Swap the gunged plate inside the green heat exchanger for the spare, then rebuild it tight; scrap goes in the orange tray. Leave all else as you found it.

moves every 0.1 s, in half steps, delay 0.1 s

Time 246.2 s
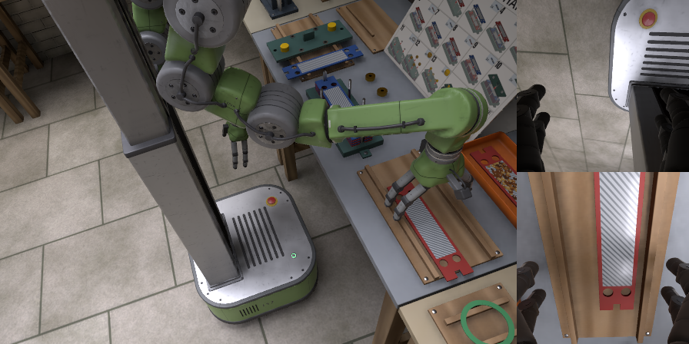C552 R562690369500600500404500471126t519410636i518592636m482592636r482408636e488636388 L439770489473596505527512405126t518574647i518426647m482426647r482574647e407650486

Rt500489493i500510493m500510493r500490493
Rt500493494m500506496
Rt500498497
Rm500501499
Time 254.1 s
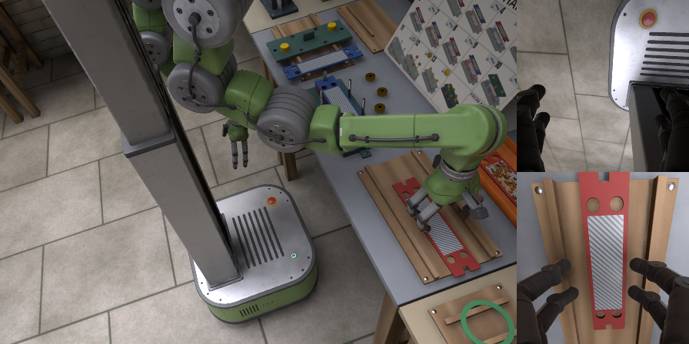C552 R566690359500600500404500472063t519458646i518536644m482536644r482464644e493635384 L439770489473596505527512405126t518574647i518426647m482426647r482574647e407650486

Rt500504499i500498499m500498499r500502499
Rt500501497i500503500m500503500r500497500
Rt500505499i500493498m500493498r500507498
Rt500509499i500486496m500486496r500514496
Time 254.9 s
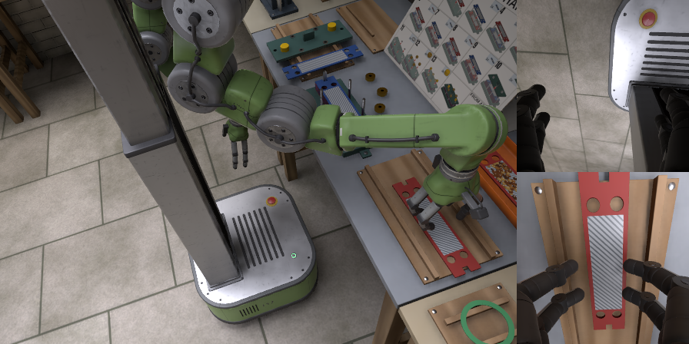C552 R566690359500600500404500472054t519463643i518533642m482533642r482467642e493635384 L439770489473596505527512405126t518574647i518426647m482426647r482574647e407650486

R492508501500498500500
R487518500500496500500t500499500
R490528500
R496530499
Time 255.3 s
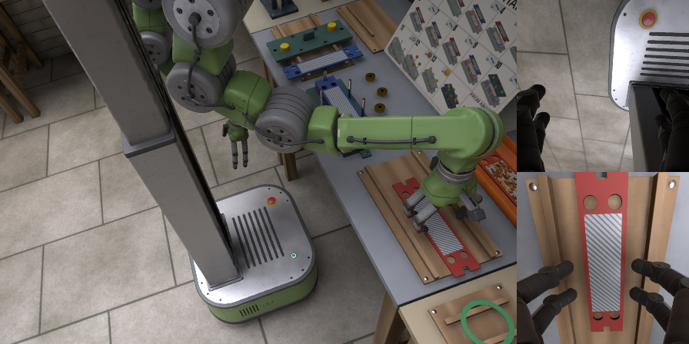C552 R564692358500600500405500470063t519460641i518540641m482540641r482460641e492636385 L439770489473596505527512405126t518574647i518426647m482426647r482574647e407650486

R497528500
R500522500t500502498i500498496m500497496r500503496
R500514500t500503499i500497500m500497500r500503500
R497512500t500508499i500489499m500489499r500511499
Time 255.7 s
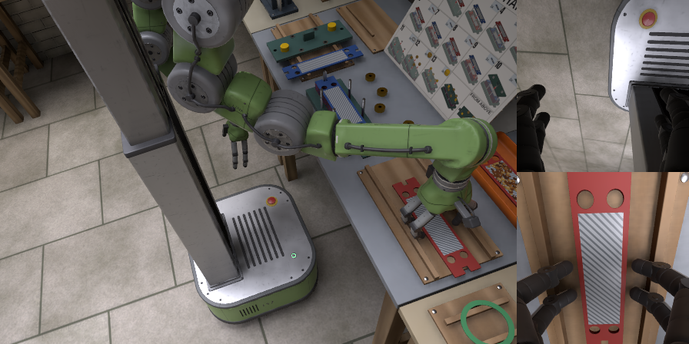C552 R564697358500600500405500470062t518461640i518539640m482539640r482461640e492638385 L439770489473596505527512405126t518574647i518426647m482426647r482574647e407650486

Rt500514496i500481496m500482496r500518496
R497512500t500516495i500477494m500477494r500523494
Rt500508497i500486496m500486496r500514496
Ri500489496m500488496
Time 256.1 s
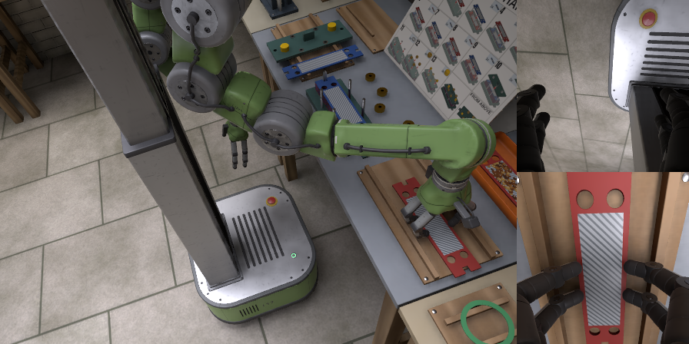C552 R564697358500600500405500470043t518471637i518530638m482530638r482469638e492638385 L439770489473596505527512405126t518574647i518426647m482426647r482574647e407650486

R499506502t500506498i500487496m500487496r500513496
R499500502m500486496r500514496
R499494502t500508497i500485495m500485495r500515495
R499488502500500500500
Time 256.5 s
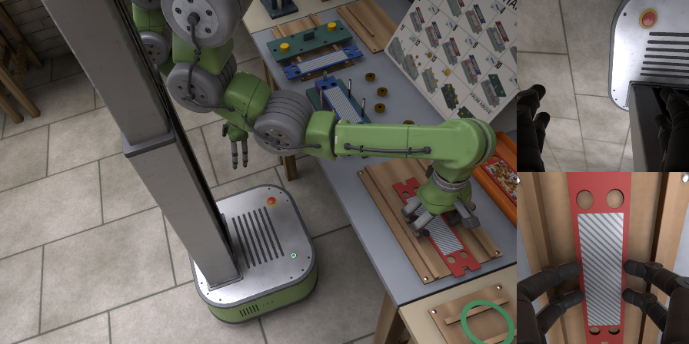C552 R564697358500600500405500470045t518469638i518530638m482530638r482469638e492638385 L439770489473596505527512405126t518574647i518426647m482426647r482574647e407650486

R500482500
R497482500
R497484500
R500488500
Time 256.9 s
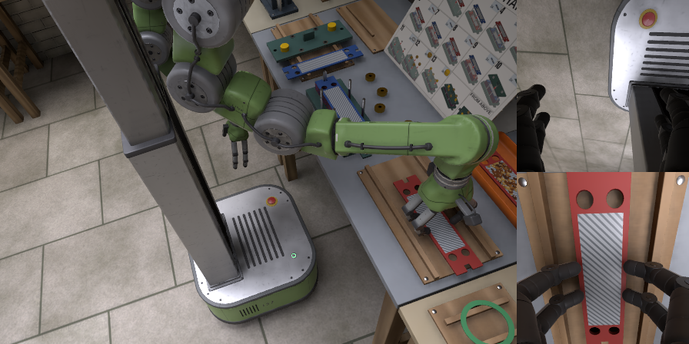C552 R564695359500600500405500470045t518469638i518530638m482530638r482469638e491637385 L439770489473596505527512405126t518574647i518426647m482426647r482574647e407650486

R500492500
hold
hold
hold
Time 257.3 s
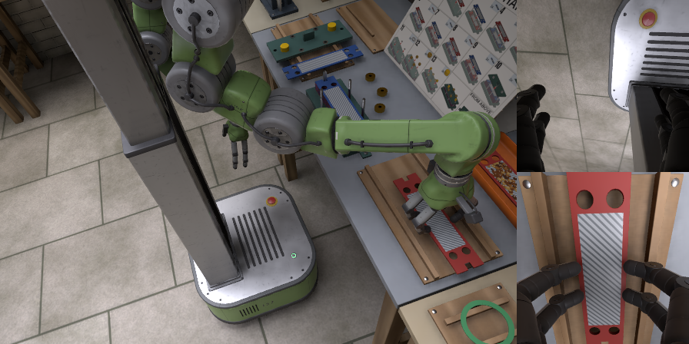C552 R564693358500600500405500470045t518469638i518530638m482530638r482469638e491636385 L439770489473596505527512405126t518574647i518426647m482426647r482574647e407650486

R499498502500508500500
R500498500500520500500
R500498500500538500500
R500498500500552500500
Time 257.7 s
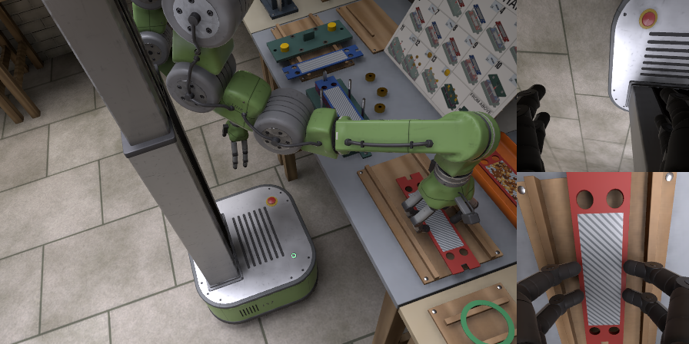C552 R564693358500600500402500480045t518469638i518530638m482530638r482469638e492637385 L439770489473596505527512405126t518574647i518426647m482426647r482574647e407650486

R499498502500564500500
R499498502500570500500
R500500500498570499500
R500500500500562500500
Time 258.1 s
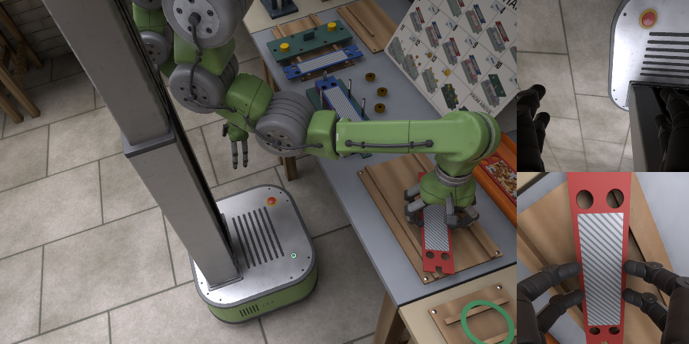C552 R564693359500600500404500526045t518469638i518530638m482530638r482469638e492638385 L439770489473596505527512405126t518574647i518426647m482426647r482574647e407650486

R499498502500546500500
R500498500500528500500
R499504502500512500500
R497508500500504500500t500508497i500489496m500488496r500512496
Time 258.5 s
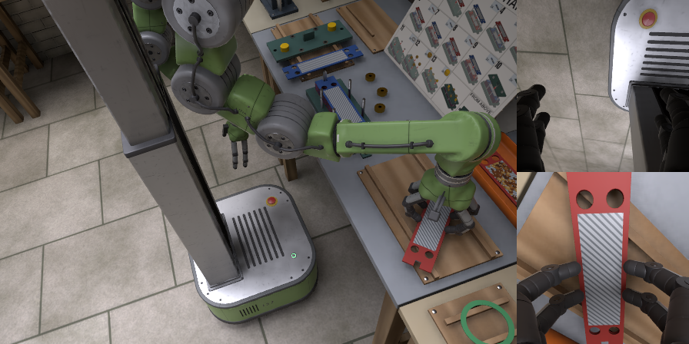C552 R564693359500600500415500553045t518469638i518530638m482530638r482469638e492640384 L439770489473596505527512405126t518574647i518426647m482426647r482574647e407650486

R497506500t500502499i500496499m500496499r500504499
Rt500499501i500500501m500500501r500500501
Rt500499502i500501503m500501503r500499503
Rt500497504i500502504m500502504r500498504
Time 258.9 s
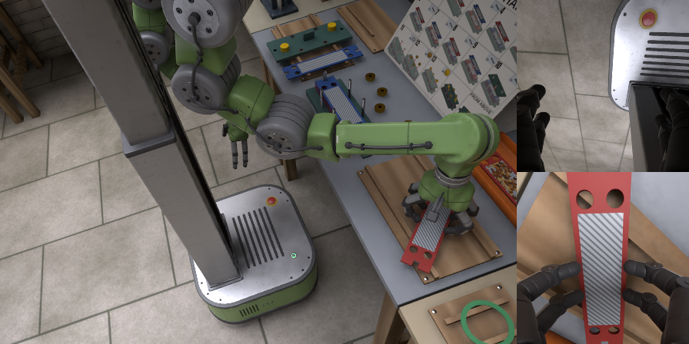C552 R564694359500600500416500554045t518469638i518530639m482530639r482469639e492640385 L439770489473596505527512405126t518574647i518426647m482426647r482574647e407650486

Rt500499503i500503504m500503504r500497504
Ri500502503m500502503r500498503
Ri500501502m500501502
Rt500498500
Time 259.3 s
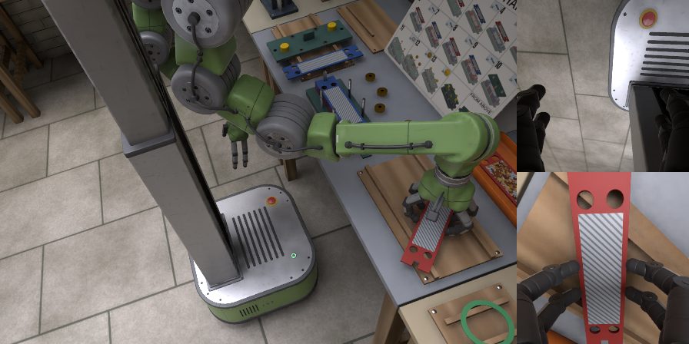C552 R564694359500600500416500554050t518468641i518534643m482534643r482465643e492640384 L439770489473596505527512405126t518574647i518426647m482426647r482574647e407650486

R499494502t500498501
R499484502t500498501i500498500m500498500
R500476500r500502500
R500474500t500497501i500501498m500501498r500499499
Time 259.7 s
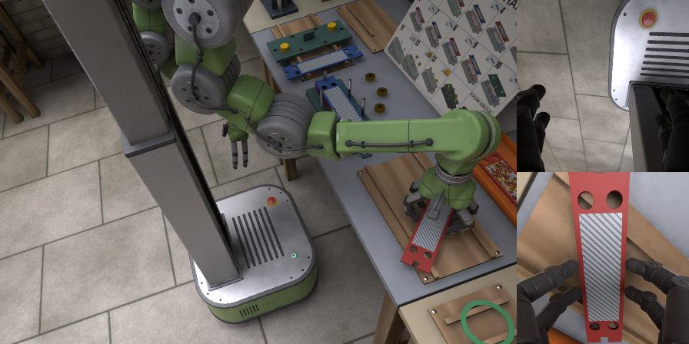C552 R564692359500600500416500554052t518465642i518533644m482533644r482466644e492640385 L439770489473596505527512405126t518574647i518426647m482426647r482574647e407650486

R497482500t500496500i500504498m500504498r500497498
Rt500496499i500505498m500505498r500495498
Ri500505499m500505499
Rr500497499
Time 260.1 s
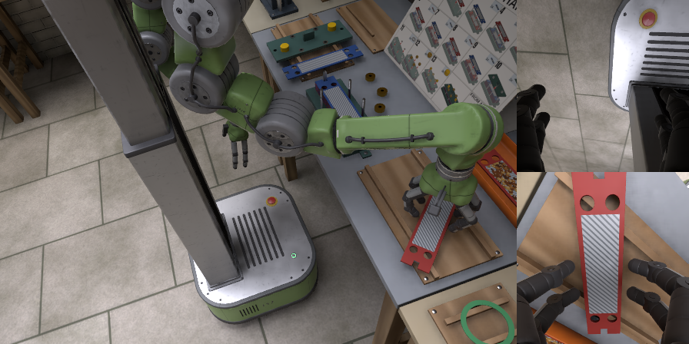C552 R564689359500600500416500554059t518461642i518537642m482537642r482463642e492638384 L439770489473596505527512405126t518574647i518426647m482426647r482574647e407650486

Rt500499500i500503500m500502500r500498500
Rt500494502i500506502m500506502r500494502
Rt500483506i500517506m500517506r500483506
Rt500474506i500527506m500527506r500473506
Rt500474502i500528502m500528502r500472502
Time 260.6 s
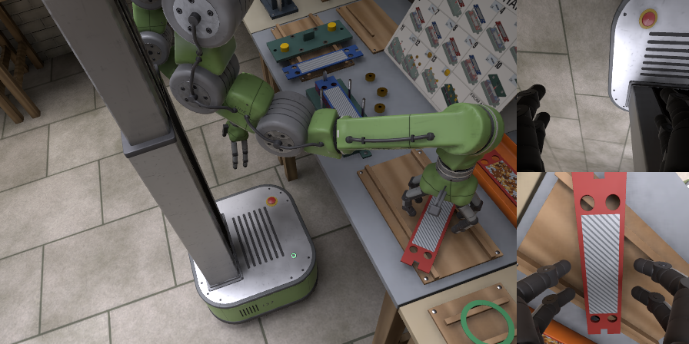C552 R564689359500600500416500554076t518453645i518546644m482546644r482454644e492638384 L439770489473596505527512405126t518574647i518426647m482426647r482574647e407650486

hold
Rt500492499i500508499
Rm500503500
hold
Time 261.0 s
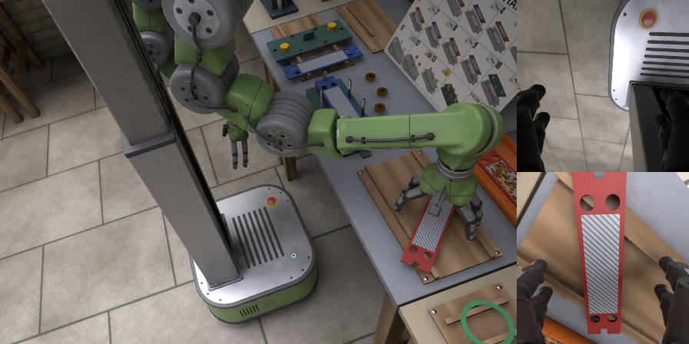C552 R564689359500600500416500554126t519427647i518574646m482573646r482427646e492638384 L439770489473596505527512405126t518574647i518426647m482426647r482574647e407650486

Rr500499500
Rt500504500i500497500m500497500r500503500
Rt500509500i500491500m500491500r500509500
Rt500511500i500488500m500489500r500512500
Rt500510500i500489500m500489500r500512500
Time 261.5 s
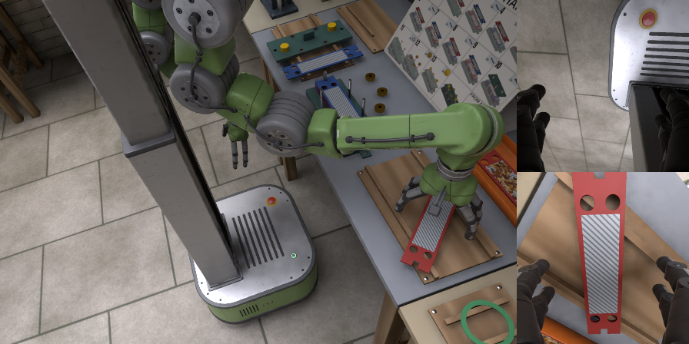C552 R564689359500600500416500554114t519435647i518565647m482566647r482435647e492638384 L439770489473596505527512405126t518574647i518426647m482426647r482574647e407650486

Rt500507500i500489500m500489500r500512500
Rt500505500i500489500m500489500r500512500
Rt500505500i500489500m500489500r500512500
Rt500506500i500489500m500489500r500511500
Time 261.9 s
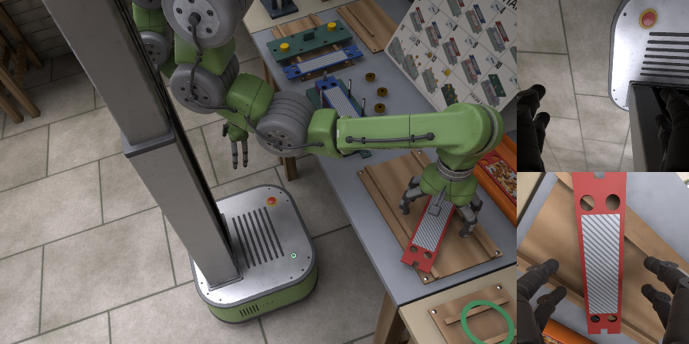C552 R564689359500600500416500554095t518443647i518553647m482554647r482448647e492638384 L439770489473596505527512405126t518574647i518426647m482426647r482574647e407650486

Rt500507500i500491500m500490500r500505500
Rt500508500i500496500m500496500r500505500
Rt500509500i500497500m500496500
Rt500499500i500497500m500497500r500504500
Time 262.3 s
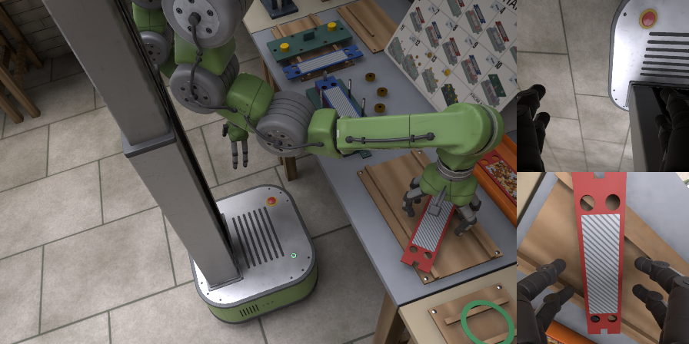C552 R564689359500600500416500554077t518452647i518544647m482545647r482456647e492638384 L439770489473596505527512405126t518574647i518426647m482426647r482574647e407650486

Rt500504500i500486499m500486499r500513499
Rt500502499i500499500m500499500r500499500
Rt500504499r500497500
Rt500502499i500506500m500506500
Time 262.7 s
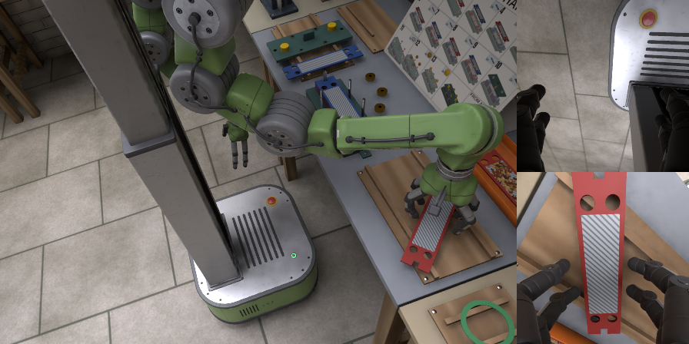C552 R564689359500600500416500554066t518456647i518538647m482538647r482462647e492638384 L439770489473596505527512405126t518574647i518426647m482426647r482574647e407650486

Rt500502500i500501500m500501500r500500499
R500500500t500502500i500496500m500496500r500504500
Rt500508499i500486498m500486498r500514498
Rt500503500i500497499m500497499r500503500
R500498500t500500501i500503500m500503500r500497500
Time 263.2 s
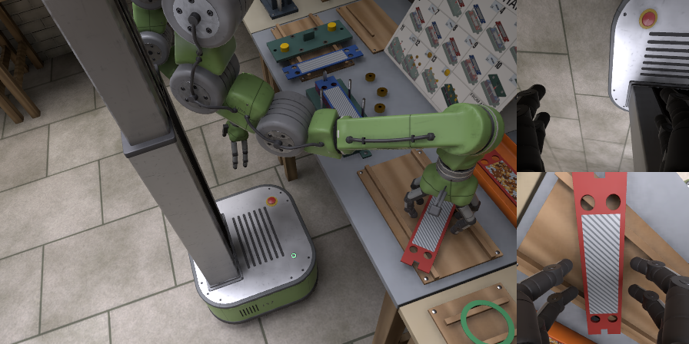C552 R564689359500600500416500554061t518460646i518537647m482537647r482463646e492638384 L439770489473596505527512405126t518574647i518426647m482426647r482574647e407650486

Rt500498501m500507501r500493501
hold
hold
hold
R499510502
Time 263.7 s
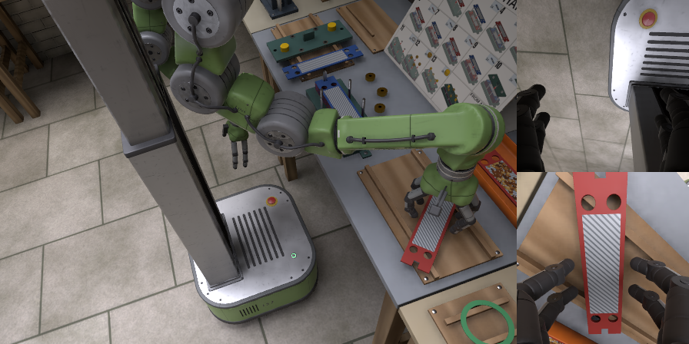C552 R564689358500600500416500554063t518460647i518539646m482539647r482460646e493638384 L439770489473596505527512405126t518574647i518426647m482426647r482574647e407650486

R499520502
R500524500
R500522500
R499514502
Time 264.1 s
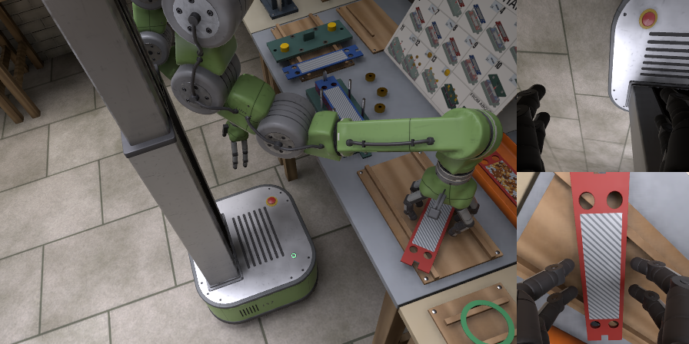C552 R564693359500600500416500554063t518460647i518539646m482539647r482460646e492640384 L439770489473596505527512405126t518574647i518426647m482426647r482574647e407650486

hold
hold
Rt500503500i500497500m500497500r500503500
Rt500505500i500495500m500495500r500505500
Rt500505500m500495500
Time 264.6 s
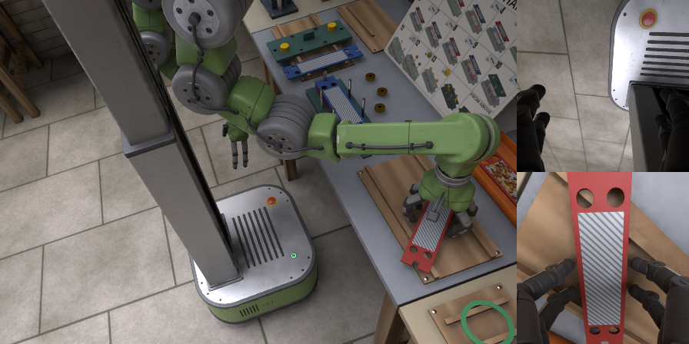C552 R564694359500600500416500554062t518461647i518539646m482539647r482461646e492640384 L439770489473596505527512405126t518574647i518426647m482426647r482574647e407650486

Rt500505500i500495500m500495500r500505500
Rt500505500i500495500m500495500r500505500
Rt500501500i500499500m500499500r500501500
Rt500507498i500490498m500490498r500510498
Rt500514496i500480495m500480495r500519495
Rt500519495i500473493m500473492r500526493
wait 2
